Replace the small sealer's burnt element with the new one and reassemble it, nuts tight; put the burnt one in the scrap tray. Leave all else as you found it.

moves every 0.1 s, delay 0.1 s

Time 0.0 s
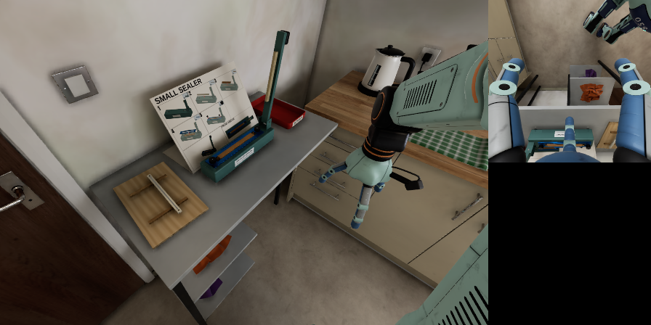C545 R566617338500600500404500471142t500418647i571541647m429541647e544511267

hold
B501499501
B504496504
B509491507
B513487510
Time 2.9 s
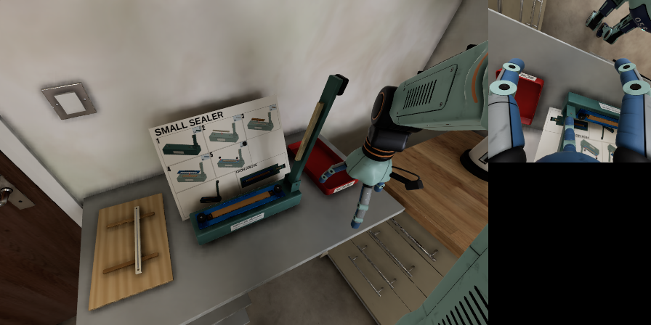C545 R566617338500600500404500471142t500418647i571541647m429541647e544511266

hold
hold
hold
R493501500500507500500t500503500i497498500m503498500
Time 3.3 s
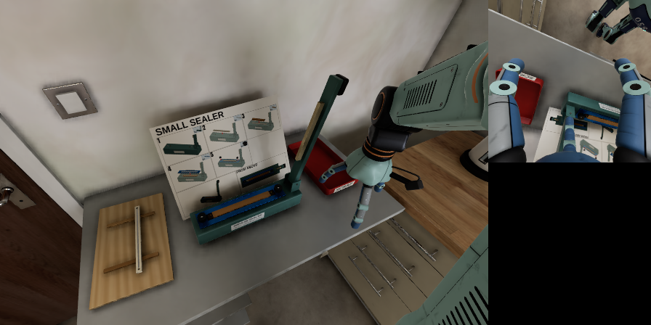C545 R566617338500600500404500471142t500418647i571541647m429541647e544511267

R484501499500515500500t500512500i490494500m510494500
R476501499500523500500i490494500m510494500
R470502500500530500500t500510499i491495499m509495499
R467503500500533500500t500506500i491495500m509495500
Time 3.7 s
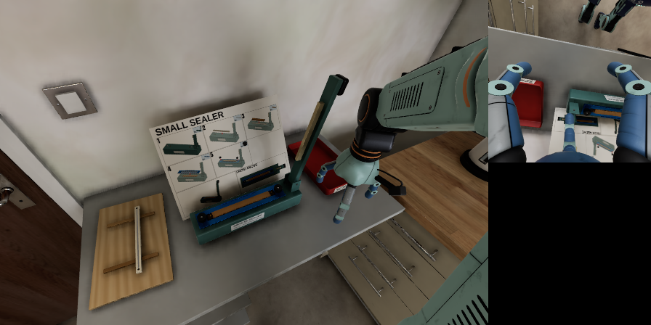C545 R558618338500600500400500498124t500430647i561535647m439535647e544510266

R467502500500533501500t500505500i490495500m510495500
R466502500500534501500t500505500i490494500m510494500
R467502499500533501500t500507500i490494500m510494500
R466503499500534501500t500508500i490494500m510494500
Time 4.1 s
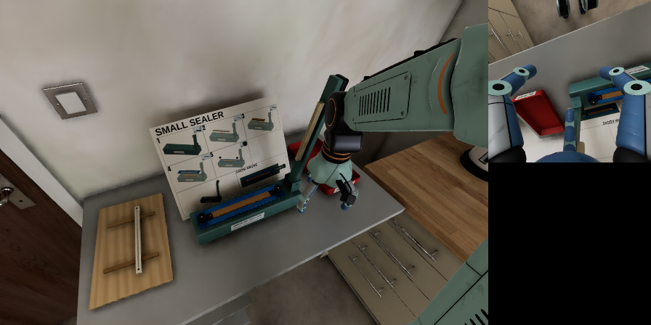C545 R543619338501600500412501547102t500437647i549528647m451528647e543510265

R466502500501534501500t500508500i490494500m510494500
R466502500500534500500t500508500i490494500m510494500
R466502499500534501500t500509500i490494500m510494500
R466503499500534501500t500509500i489494500m511494500
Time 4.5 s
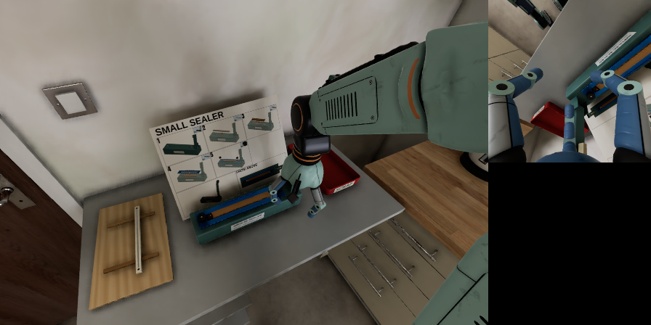C545 R528620338501600500447501585077t500447647i537521647m463521647e542510266

R467503499500533501500t500511500i489494500m511494500
R467503500500533501500t500512500i490494500m510494500
R466502500500534501500t500512500i495497500m505497500
R467502500501534501500t500512500i496498500m504498500
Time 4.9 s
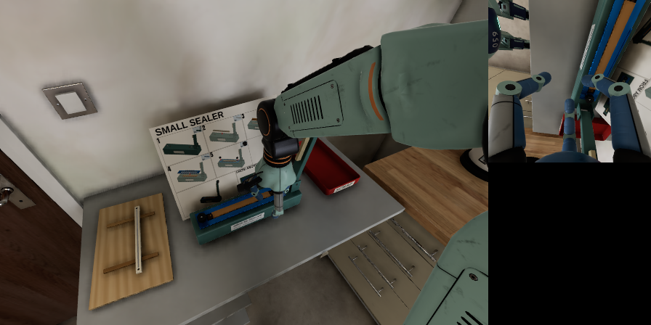C545 R514621338501600500495500600049t500461647i525514647m475514647e540511270

R466502499501534501500t500503499i498499499m502499499
R466503499500534501500t500509497i486492494m514492494
R467503499500534501500t500505500i499500500m501500500
R466502500500534501500t500503501
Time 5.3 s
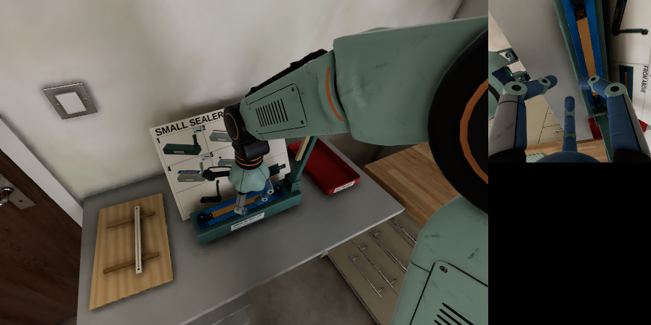C545 R499622338501600500546499589030t500471645i517510644m483510644e536513274

R467502500500533501500i505503502m495503502
R466503499500534501500t500501501i503501501m497501501
R466503499500535501500t500501500
R467502499500534500500
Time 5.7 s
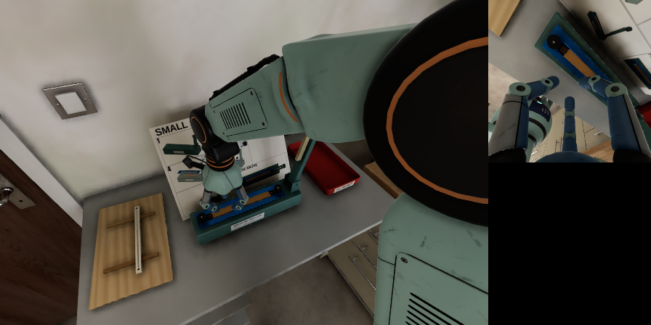C545 R484623338500600500584500555036t500473647i522513646m478513646e530515279

R467502499500533500500
R467503500501532501500
R470503500501530501500
R479506499500521501500
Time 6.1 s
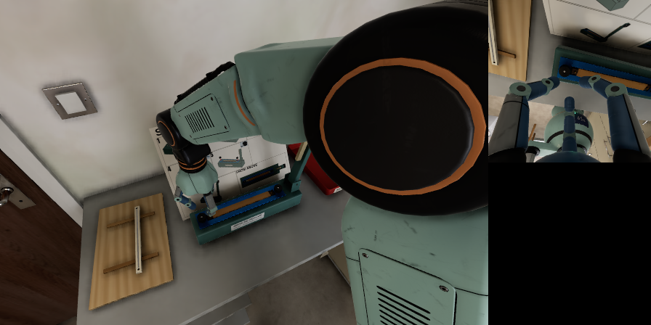C545 R469624338501600500600499508036t500473647i522513647m478513647e522518283

R489509499500512501500
R496507500
R499503501500502500500
R500502500
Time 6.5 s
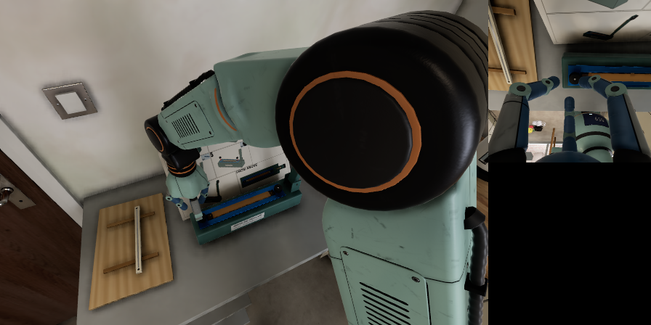C545 R465627338500600500600500492036t500473647i522513647m478513647e518521285

hold
hold
R500500500
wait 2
R503506500t500502499i497498499m503498499
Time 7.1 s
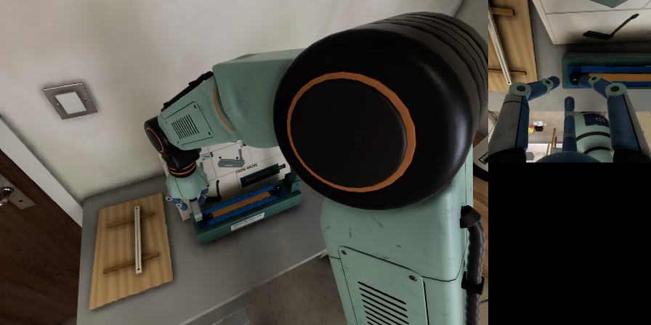C545 R465628338500600500600500491036t500473647i522513647m478513647e518521286

R506512500t500506498i492496497m508496497
R507516500t500502499i497499499m503499499
R506518499t500505499i494497498m506497498
R504517499t500498502i504502502m496502502
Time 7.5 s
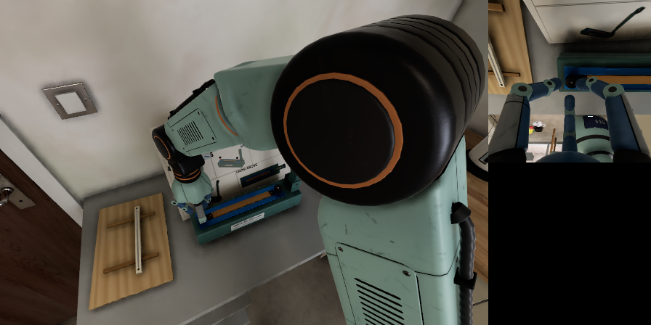C545 R467633338500600500600500491026t500477645i517510645m483510645e518521287

R502513500
R500509500t500497501
R500506500
hold
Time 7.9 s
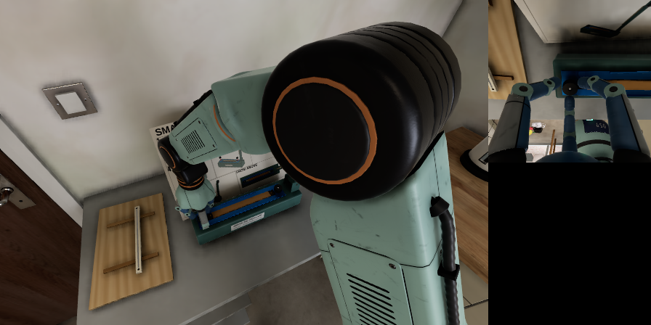C545 R468638337500600500600500491032t500476647i521512647m479512647e516523289

R500501500
Rt500505500i495497500m505497500
hold
Rt500505500i495497500m505497500
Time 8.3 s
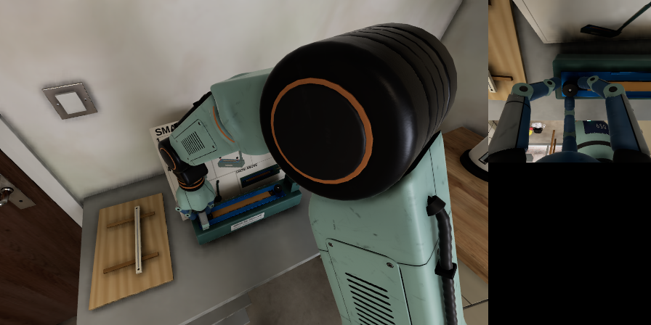C545 R468639337500600500600500491028t500478647i519511647m481511647e516523289

Rt500505500i495497500m505497500
Rt500505500i499500499m501500499
Rt500504498i494497497m506497497
R500501500t500512494i482490490m517490490
Rt500519489i473484482m527484482
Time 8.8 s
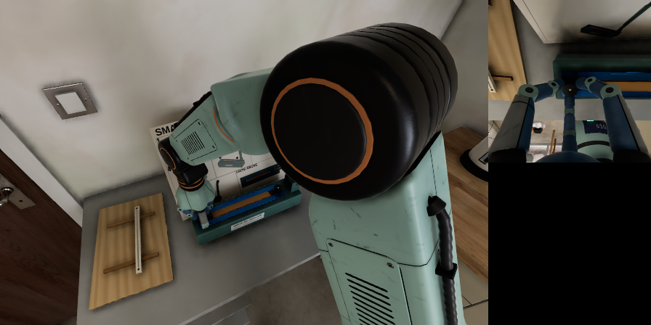C545 R468639337500600500600500491022t500482647i517510647m483510647e516523289

Rt500522487i470483479m529483479
Rm529485480
Rt500521488
hold
Ri470485479
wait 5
R500499500500493500500
R500499500500486500500m529486480
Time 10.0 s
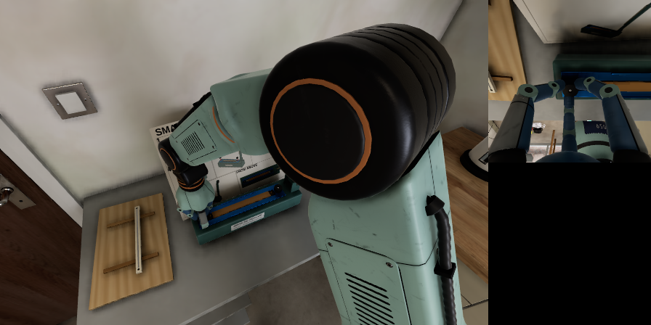C545 R468639337500600500600500491018t500484646i516508646m485508646e516523289

R500499500500483500500
R500499500500483500500m531489480
R500499500500483500500
R501499499500483501500i474481480m532492480
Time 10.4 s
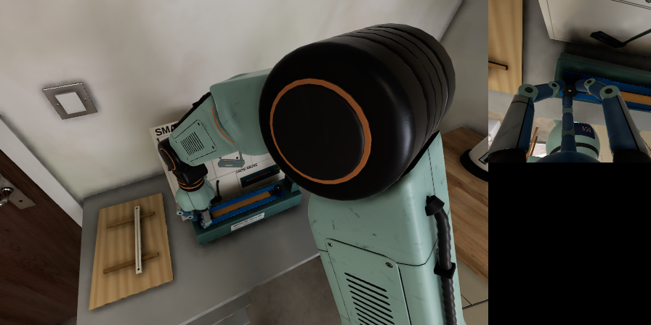C545 R468639337500600500599499515018t500484645i513511646m483505646e516523289

R501499499500483501500
R500499499500484500500i476479480m533492479
R500499499500490500500
Ri477476480m534494480
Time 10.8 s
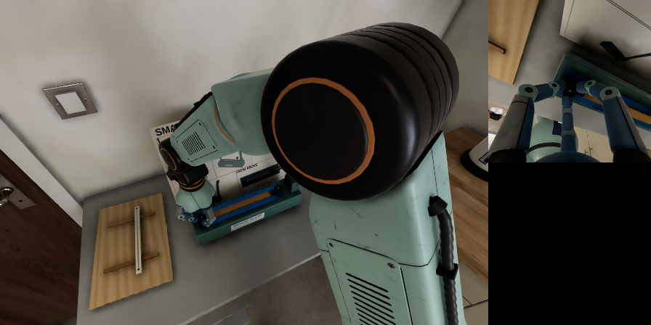C545 R468639337500600500592500539018t500484645i511513646m483505646e516523289

R501499500i478474480m534495480
hold
R501499500500499499500i479473480m535496480
R501499499500495500500
R501499499500492500500m536497479
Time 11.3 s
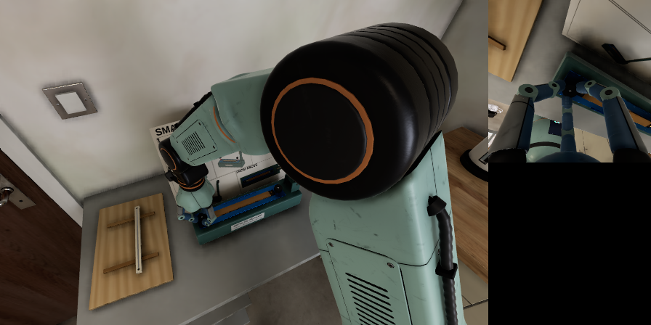C545 R468639337500600500591500541018t500484645i512513646m483505646e516523289

R501499499500491500500t499520489i479472480
R500499500500491500500t499520489i479471479m535499480
R500499501500494500500
R500499501500497500500t499520489i479469478m533501481
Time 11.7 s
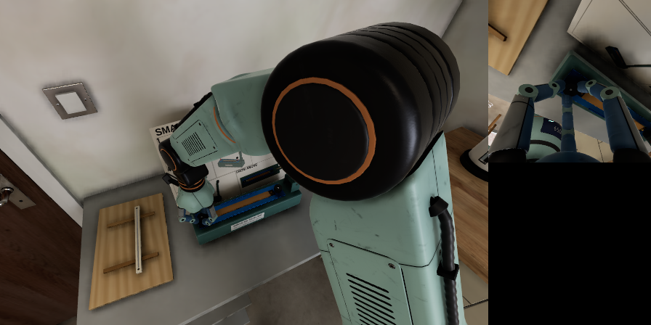C545 R468639337500600500586500552017t500484645i513514646m485503645e516523289

hold
Rt499520489i480468478m533503481
R499499501500498500500
R499500501500493500500t499520488i480467477m534504481
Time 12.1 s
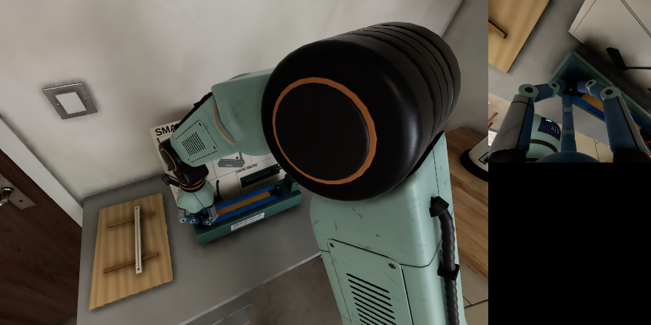C545 R468639337500600500584500554017t500484645i513513647m486504645e516523289

R499500501500488500500t499520488i480466477
R499499501500490500500t499520489i481465477m533504482
Rt499520489
Rt499520488
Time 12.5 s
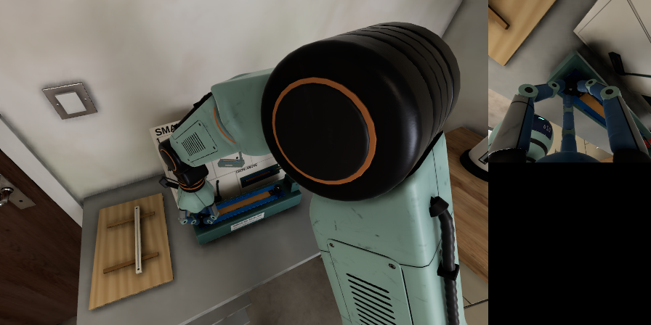C545 R468639337500600500577500563017t500484645i514513647m487505646e516523289

Rt499520488
Rt499516492i480475483m524497487
R498499502t500506498i492492496m507499497
R497498502500502500500t500499500i499502500m497498500
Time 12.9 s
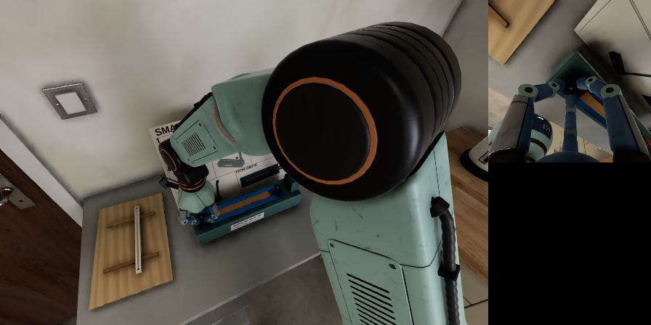C545 R468639337500600500577500563018t500484646i517510647m489509645e516523289

R497498502500516500500t500497500i501503500m496500500
R498498502500531501500t500496499i503503499m496501499
R499499501500538501500m498501499
R500500500500537500500i502501500
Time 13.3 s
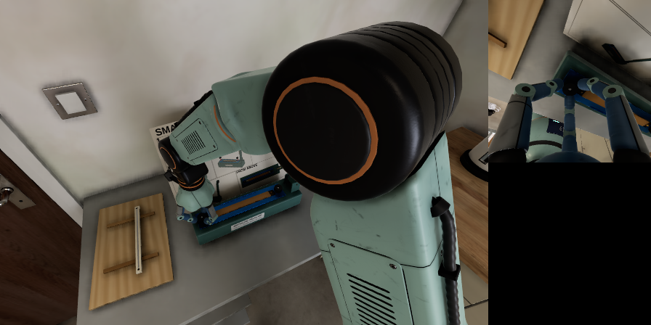C545 R468638337500600500593500536026t500480646i518514647m483510646e516523289

R500501500500522500500
R500502500500508500500i501500500m498501500
R500502500t500499501i501499500
Ri501498500m498501501
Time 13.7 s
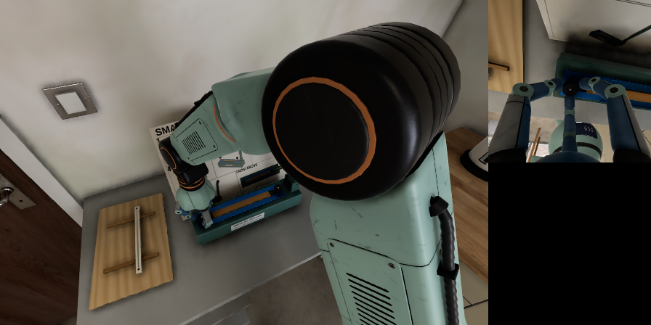C545 R468639337500600500600500509029t500479645i520514647m482510646e516523289

Rt500498501
Rt500504501i496496500m503498501
Rt500504500m504498500
Rt500505500i495497500m505498500
Rt500505500i495497500m505497500
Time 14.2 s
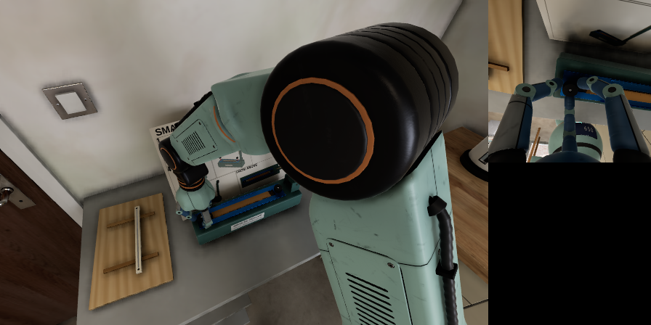C545 R468639337500600500600500509025t500480647i518511647m482510647e516523289

Rt500505500i499499500m501500500
Rt500508496i489493494m511494494
Rt500516491i478487486m521488486
Rt500522486i470483478m529483479
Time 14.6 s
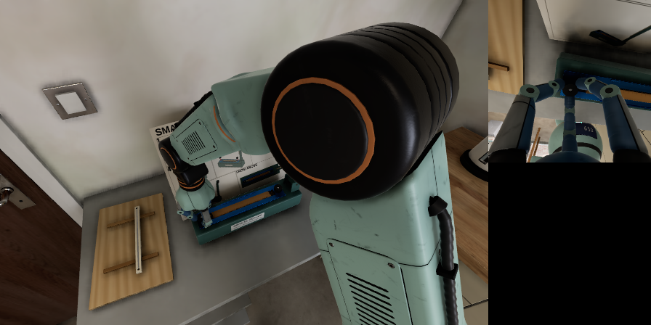C545 R468639337500600500600500509020t500483647i517510647m484509647e516523289

Ri472483479m528484480
hold
Ri473483480
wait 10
R500498499
hold
Rm528486480
hold
R500499499500498500500
R501499499500492500500
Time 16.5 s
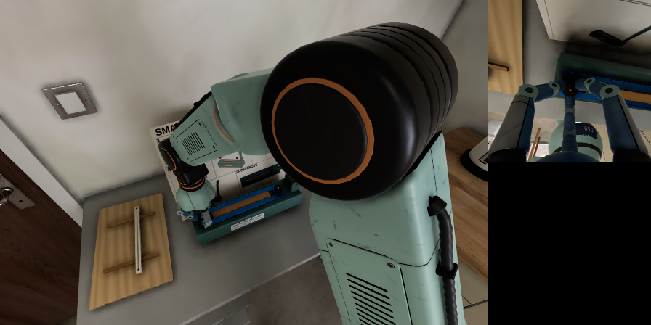C545 R468639337500600500600500509018t500484646i515509646m485509646e516523289

R501498499500486500500
R500498499500483500500
R500499499500483500500
R501499499500483500500i475480480m530488480
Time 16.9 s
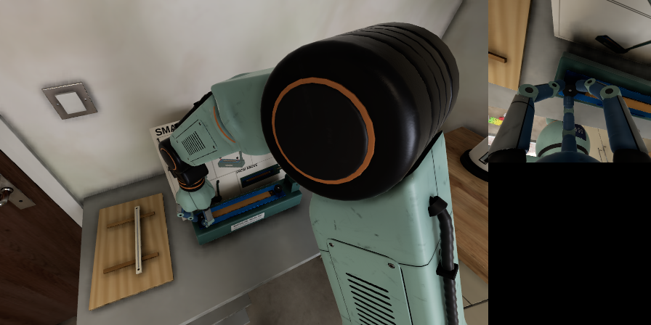C545 R468639337500600500597500526018t500484646i514512646m484507646e516523289

R501498499500482500500
R500498499500482500500i476477480m530492481
R500498500500484500500i477475480m531493481
R500498500500490500500
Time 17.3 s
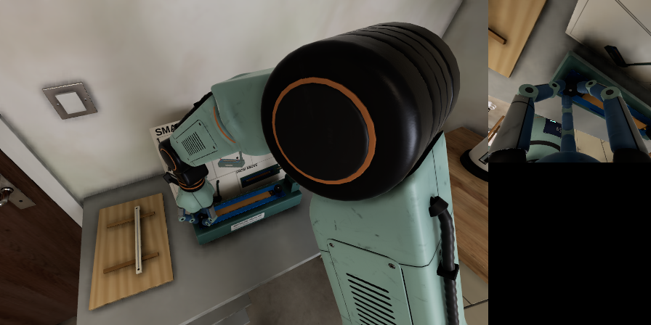C545 R468639337500600500586500550018t500485645i512514646m484504645e516523289

Ri478473480m533496481
hold
Rt499520489i479472480m534498481
hold
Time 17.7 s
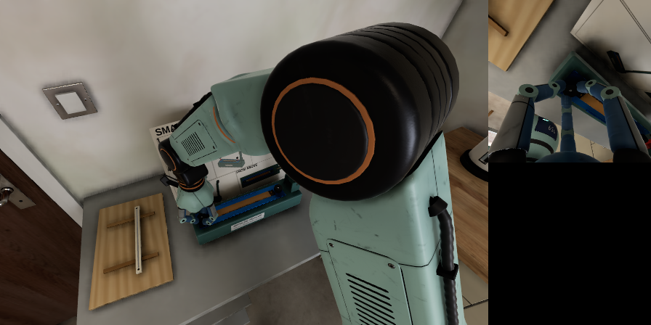C545 R468639337500600500582500557018t500485645i513513646m483503645e516523289

Ri479472479m534499480
hold
R500498500
Rt499520488i478473479m534499480
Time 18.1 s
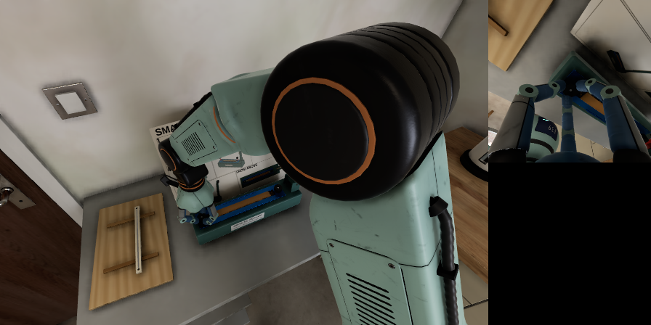C545 R468639337500600500582500557017t500485645i514511646m484504646e516523289

hold
Rt499520489m534500480
hold
R500498501500497500500t499519489i473479479m532496480
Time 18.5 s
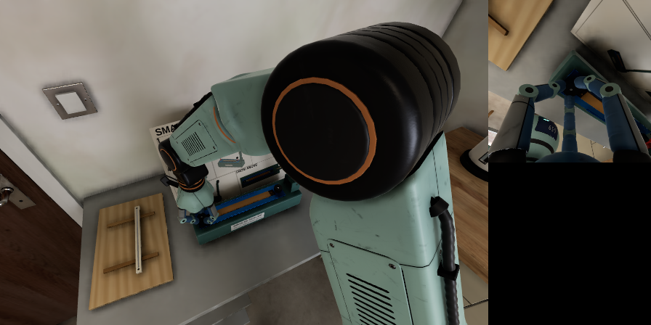C545 R468639337500600500582500557018t500485645i519504646m487509646e516523289

R500498502500493500500t499519489i469486479m529492481
R500498503500491500500i466492480m523487483
R500497503500491500500t500516491i466500483m516480486
R500496502501493500500i465503482m514477486
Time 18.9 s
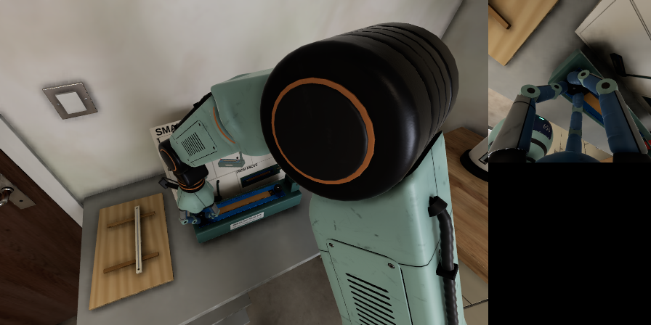C545 R468639337500600500576500565018t500489644i521493644m498518643e516523289

Ri464504482m514476485
Ri463505482m514475484
Ri462507482m515473483
Rt501516490i462508481m515472482
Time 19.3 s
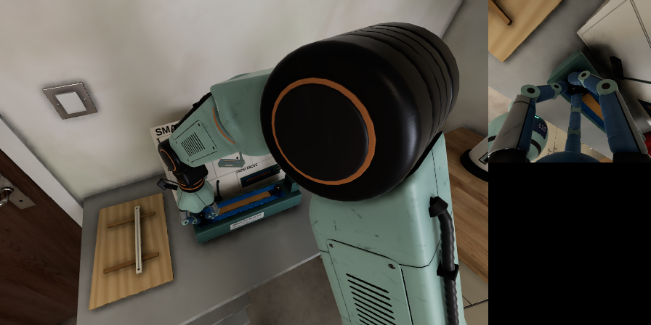C545 R468639337500600500573500568017t500488644i520495644m495517644e516523289

Rt500508496i479502492m510486492
R501496501500500500500t500501500i500499500m501500500
R501496501500510500500t500498500i502500500m500502500
R501496501500528501500t500497499i503502499m498502499
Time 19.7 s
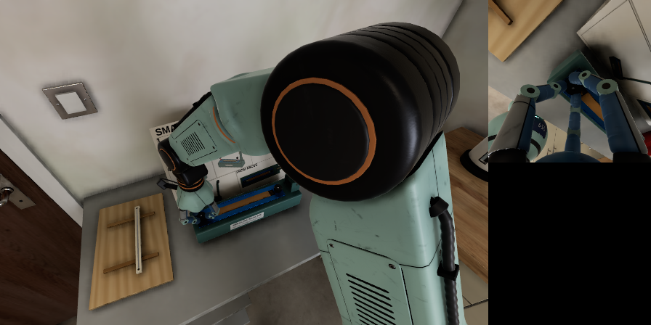C545 R468639337501600500574500567021t500486645i522495645m494517645e516523289

R500497501500540501500t500494500i503506500m492501500
R500499501500543500500t500492500i502510501m489497501
R500501500500533499500t500493501i498515502m490496502
R500503500500515500500t500497501i497510501m493496501
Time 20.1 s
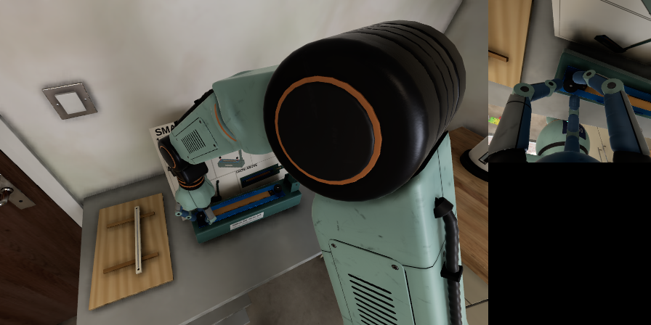C545 R468638337500600500599500517030t500478645i525502645m485516645e517523288

R500502500500504500500i499503501m496497501
Ri498503501
hold
Rt500504500i494500500m503497500
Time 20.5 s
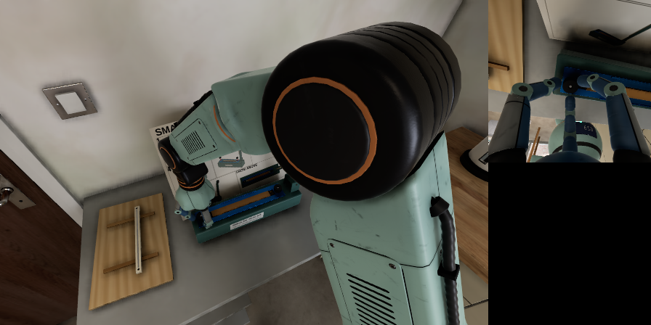C545 R468638337500600500600500509031t500477646i522510647m480512646e516523289

Ri494498499
Rt500504500i497499499m504497500
Ri499500499m504498500
Rt500499500m504498500
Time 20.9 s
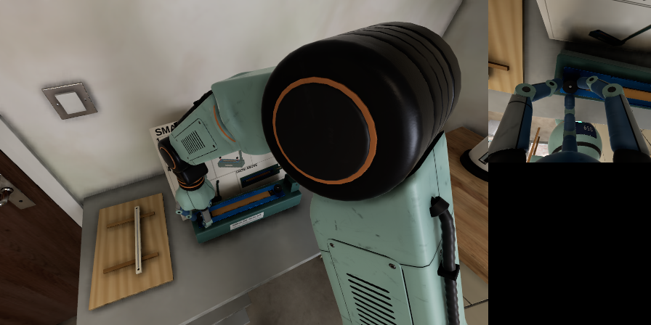C545 R468638337500600500600500509025t500480646i520511647m484510646e516523289

Rm504498500
Rm504497500
Ri499500500m504497500
Rm504497500
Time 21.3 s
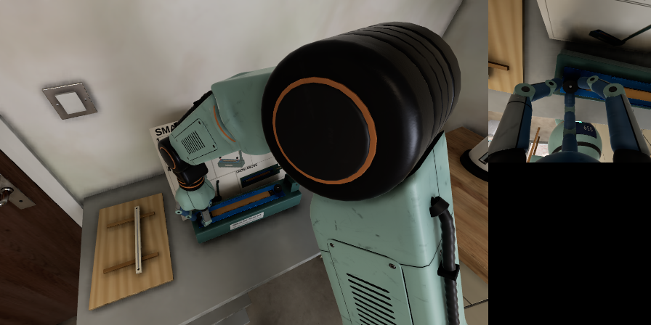C545 R468638337500600500600500509023t500479646i520511647m488507647e516523289

Rt500504499i494497498m505497497
Rt500513495i483490492m515491490
Rt500513494i482490491m516491489
Rt500514493i480489489m518490488
Rt500515492i478487487m520489486
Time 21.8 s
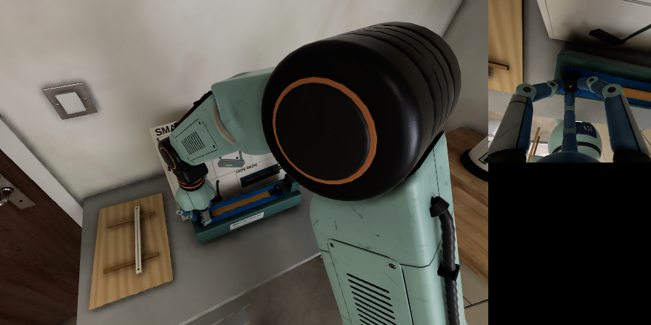C545 R468638337500600500600500509018t500482645i518512646m491506646e516523289

Rt500517491i476485484m522487483
Rt500519490i474483482m524486481
Rt500520489i473482481m525485480
Ri474482482
Rm524486481
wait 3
R498499502500493500500
R498499502500485500500
R498499502500483501500i475480481m525487481
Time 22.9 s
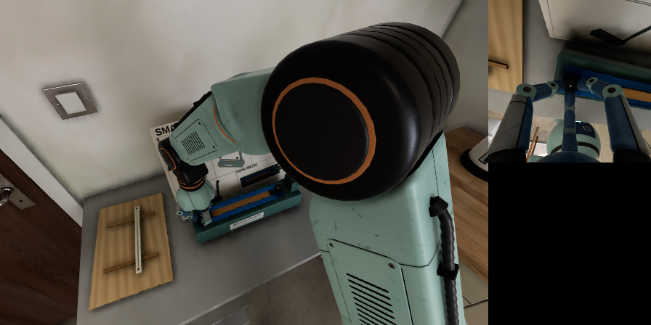C545 R468639337500600500599500514016t500483645i516512646m491505645e516523289

R497499502500483501500
R497499501501483500500i478477482m526489481
R497499501501482500500
R497499501500482500500i480475483m527490481
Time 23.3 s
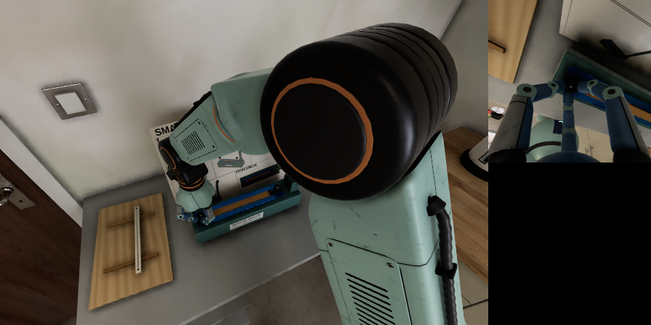C545 R468639337500600500592500538016t500483645i514515645m490503645e516523289

R497499501500484501500i480474482m528491481
R497499501500490501500
Ri481473482
R496499500
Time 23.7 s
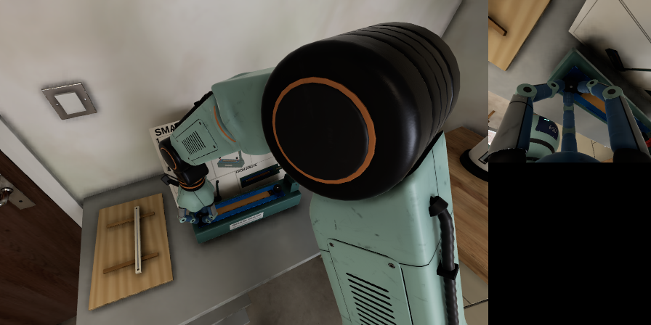C545 R468639337500600500582500557016t500483645i514514645m490504645e516523289

hold
Rt500514492i482480486m521491486
R496498500t500505498i494493497m508498496
R496497500500502500500t500499500i501500500m499500500
R496497500500514500500t500497500i503501500m498501500
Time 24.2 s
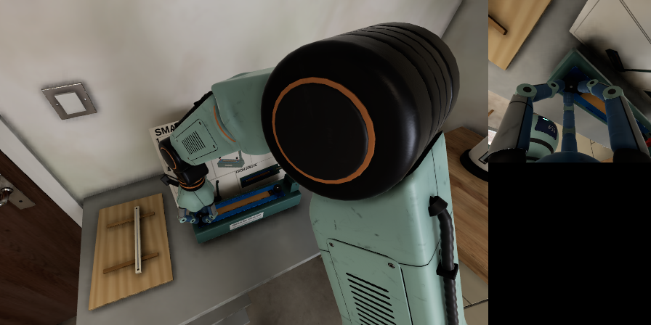C545 R468639337500600500582500557017t500483645i514515646m489504646e516523289

R497498501501527500500t500496500i503500499m498501499
R499499500501533500500
R500499500500532501500t500501500
R500501500500520501500t500501500i498499500m501498499
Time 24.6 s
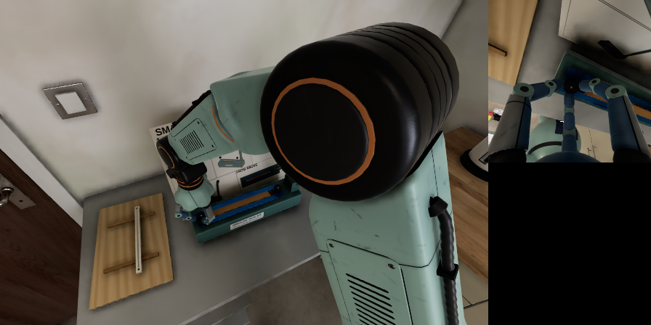C545 R467638338501600500597499526025t500479645i518516645m485507646e516523289

R500503500m501499500
hold
hold
Rt500501502i505497501m499502501
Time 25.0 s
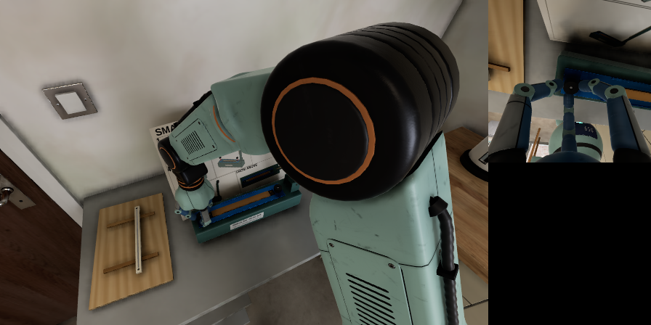C545 R467638338500600500600500509022t500481645i517516645m486506646e516523289

hold
Rt500502501
Rt500505500
Rt500505500
Rt500508496i490494496m510495495
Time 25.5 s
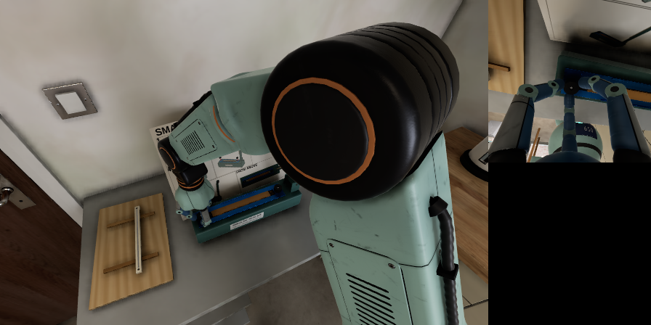C545 R467638338500600500600500509023t500483647i521512646m485508647e516523289

Rt500516491i480488489m521489487
Rt500522486i473484482m527485480
Rt500516491i480488489m519490488
Rt500516491i480487489m519490488
Rt500518489i477485486m522489485
Rt500521488i475484484m524487483
hold
hold
Rm524488483
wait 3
R500499502500493500500
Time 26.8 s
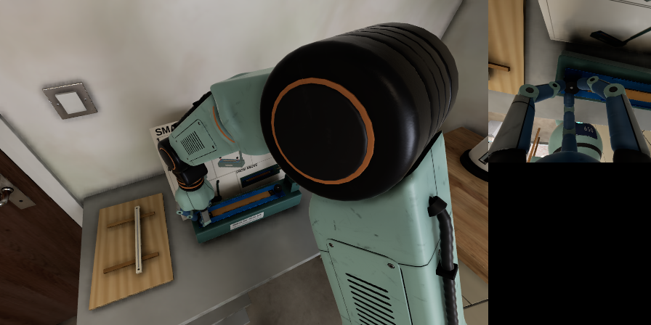C545 R467639337500600500600500509017t500485646i519511645m489505645e516523289

R500499502500486500500
R500499502500483500500t500520488i476482484
R500499502500483500500
R500499502500483500500
